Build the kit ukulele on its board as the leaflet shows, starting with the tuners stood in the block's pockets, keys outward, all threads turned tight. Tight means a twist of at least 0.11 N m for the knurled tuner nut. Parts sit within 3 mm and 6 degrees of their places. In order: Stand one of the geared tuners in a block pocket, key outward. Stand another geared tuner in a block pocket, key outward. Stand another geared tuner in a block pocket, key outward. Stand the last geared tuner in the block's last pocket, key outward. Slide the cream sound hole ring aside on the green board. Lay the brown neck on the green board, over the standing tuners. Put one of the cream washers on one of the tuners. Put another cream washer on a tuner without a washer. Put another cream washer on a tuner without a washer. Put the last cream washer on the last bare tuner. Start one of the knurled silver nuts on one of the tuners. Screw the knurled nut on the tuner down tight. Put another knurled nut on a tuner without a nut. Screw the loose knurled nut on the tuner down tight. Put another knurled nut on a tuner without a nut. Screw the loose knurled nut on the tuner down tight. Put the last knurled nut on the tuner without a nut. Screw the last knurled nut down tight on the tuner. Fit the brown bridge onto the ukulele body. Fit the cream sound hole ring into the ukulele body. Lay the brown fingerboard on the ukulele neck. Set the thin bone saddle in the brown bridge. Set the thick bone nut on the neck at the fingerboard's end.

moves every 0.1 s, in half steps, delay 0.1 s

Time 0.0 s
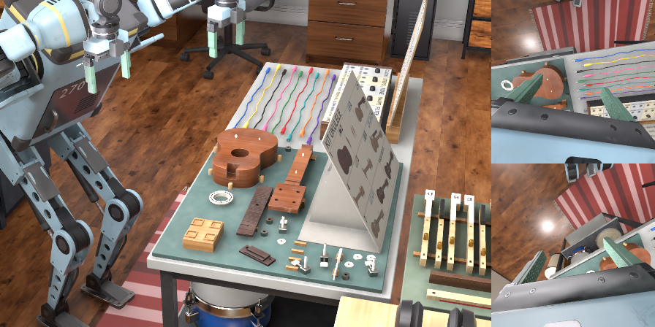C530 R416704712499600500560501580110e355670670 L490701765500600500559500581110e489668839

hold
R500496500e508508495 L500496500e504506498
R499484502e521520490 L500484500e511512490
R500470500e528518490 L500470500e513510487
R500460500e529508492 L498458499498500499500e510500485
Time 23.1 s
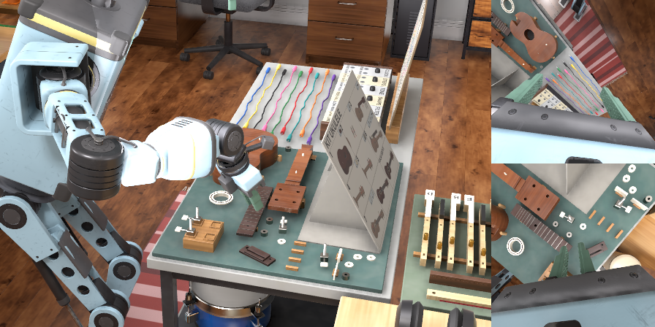C530 R510739624535591522551501414020e433676559 L488668768500600500461500592110e452644828

R618504450498580499500e579498539
R618510450498580499500e584498547
R606530454498578499500e584510554
R584550462498572499500
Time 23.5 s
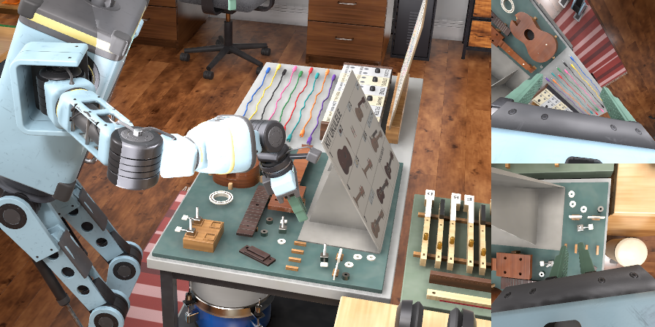C530 R536740613541591498493500400020e450676568 L488668768500600500461500592110e452643828

R555550474498554499500
R526542486498534499500
R509524494498516499500
R501508498
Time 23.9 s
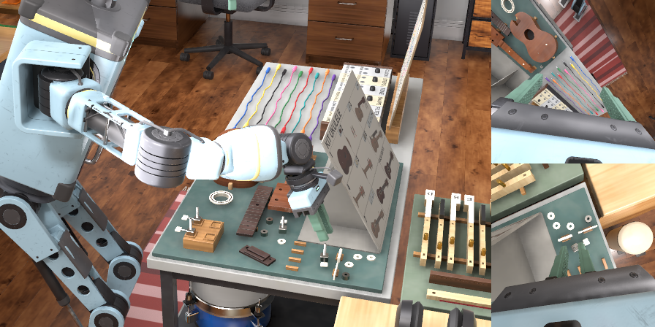C530 R546750609538591483459500409020e462681578 L488668768500600500461500592110e452644828

hold
hold
R500516500
R500530500
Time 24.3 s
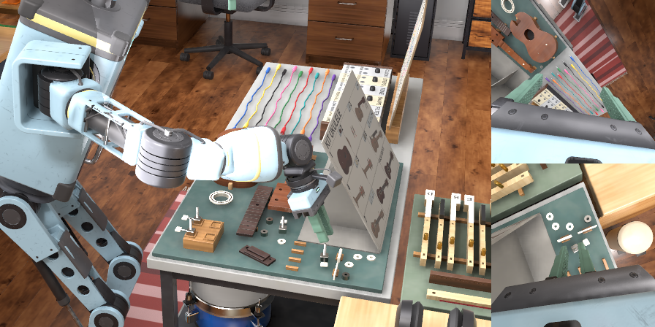C530 R546750609538591482458500409020e462681578 L488668768500600500461500592110e452644828

R500536500
R503532499
R500528500
R502518501
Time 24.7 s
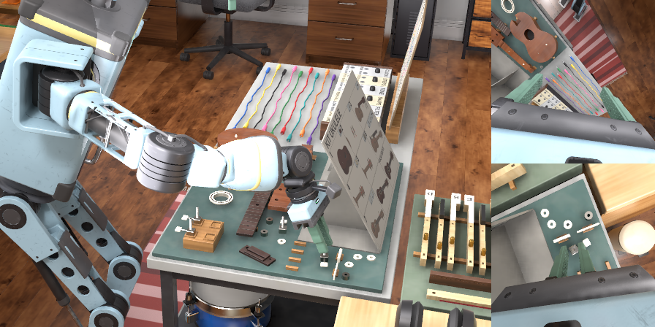C530 R546758609538591482459499409020e463685579 L488668768500600500461500592110e452644828

hold
R500502500
hold
hold
R500500500500500500480
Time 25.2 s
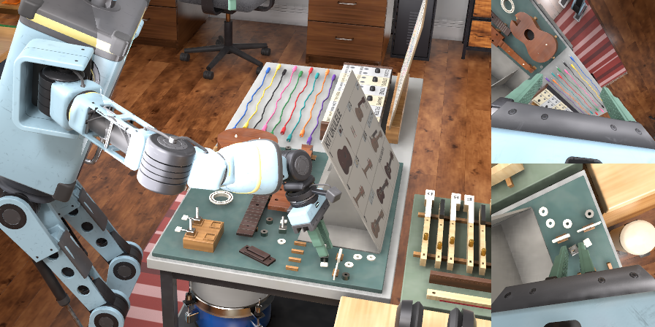C530 R546759609538591482459500409020e463686580 L488668768500600500461500592110e452644828

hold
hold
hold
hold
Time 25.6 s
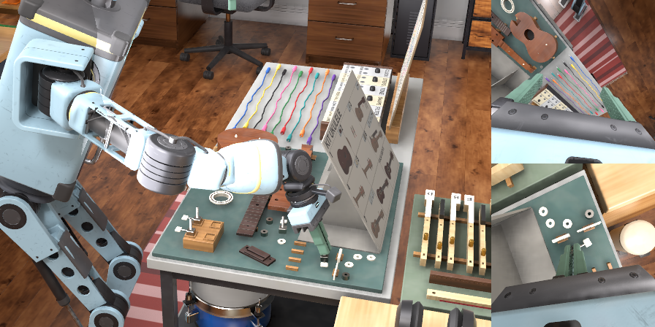C530 R546759609538591482459500409004e463686580 L488668768500600500461500592110e452644828

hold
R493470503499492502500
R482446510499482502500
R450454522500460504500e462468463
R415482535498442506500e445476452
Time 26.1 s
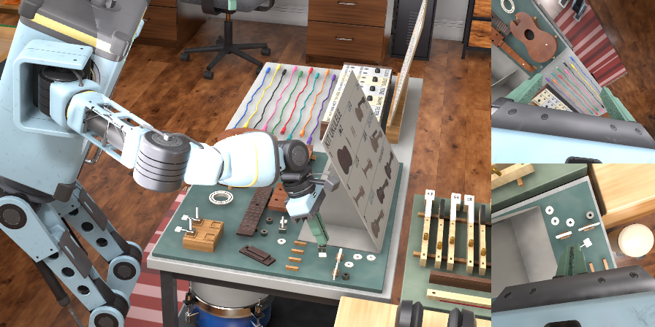C530 R543752610539591486468499405005e461683577 L488668768500600500461500592110e452644828

R401494543498434506500
R396498547500430507500
R399494546502430508500
R397496545502432508500
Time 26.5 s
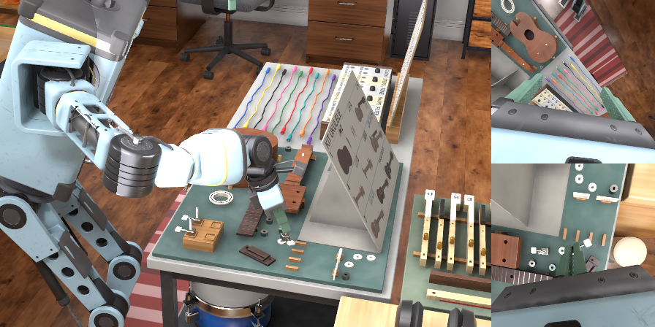C530 R522750619537593504517497402004e448680567 L488668768500600500461500592110e452644828

R394496546503430509500e448490473
R392496545503430509500e452490478
R396496542505434508500e457492482
R403498540505438508500
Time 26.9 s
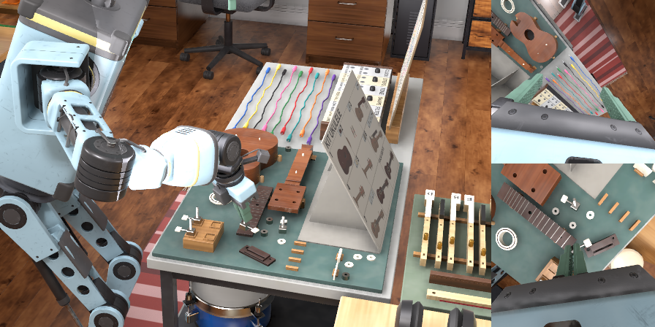C530 R499749628524594522564502423004e437678561 L488668768500600500461500592110e452643828

R428498530503454507500
R455496518501470506500
R477500509502484504500
hold
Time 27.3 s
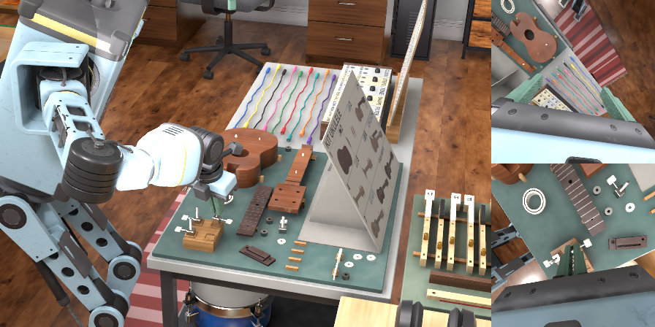C530 R485748634512595530584506446004e432678559 L488668768500600500461500592110e452644828

hold
hold
R500510500498498499500
R500518500
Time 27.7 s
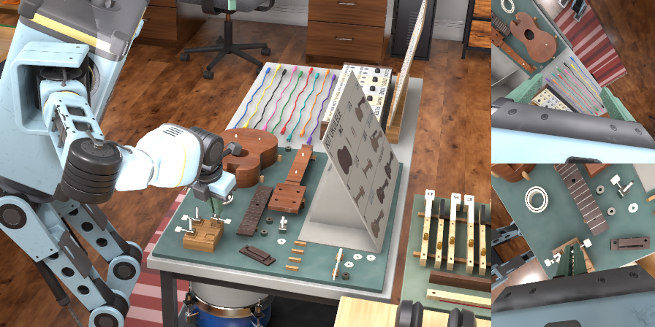C530 R485749634512595530584507447004e431678559 L488668768500600500461500592110e452644828

R500518500
R500512500500498500500
R503510502
R507512504500500500500
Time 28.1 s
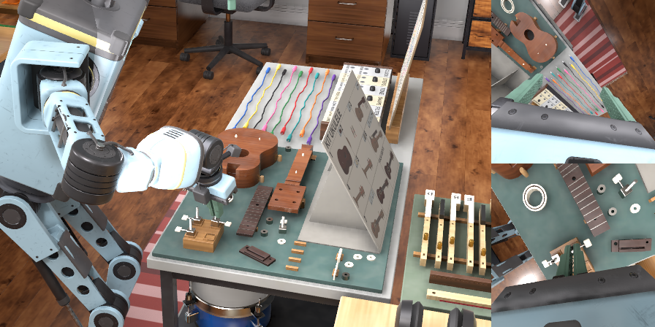C530 R485751634512595530585505448004e432678559 L488668768500600500461500592110e452644828

R503512502507500490500
R498508499513500480500
R497510498509500482500
R498510499
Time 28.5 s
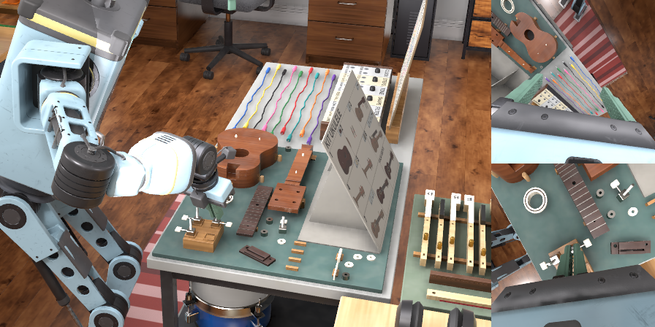C530 R485752634521591536585501448004e428679558 L487668767500600500461500592110e452644828

R498512499
hold
hold
hold
R500508500497502508500
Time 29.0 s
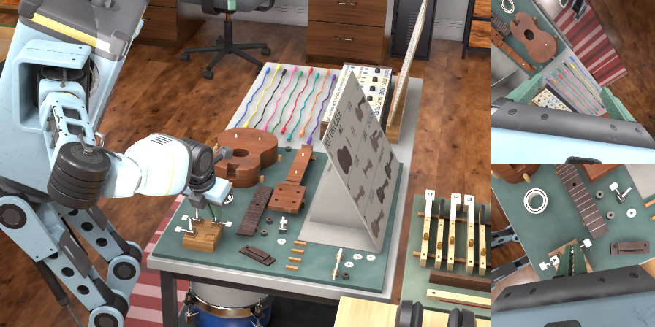C530 R485752634522591536586500448004e426679557 L488668768500600500461500592110e452644828

R500504500494502513500
R498502499492500516500
R498498499490500515500
R498502499
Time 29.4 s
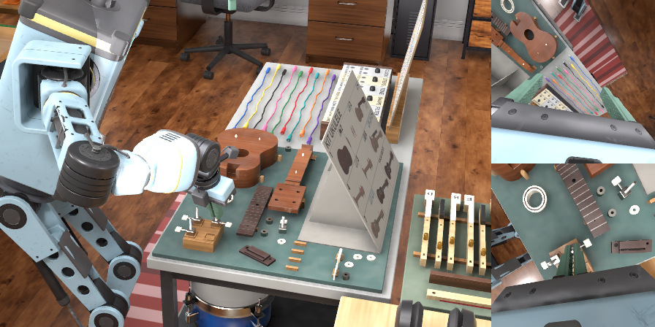C530 R485751634514594532585505448004e430679558 L488668768500600500461500592110e452644828

R498506499498500503500
R500506500
R502506501
R505506503
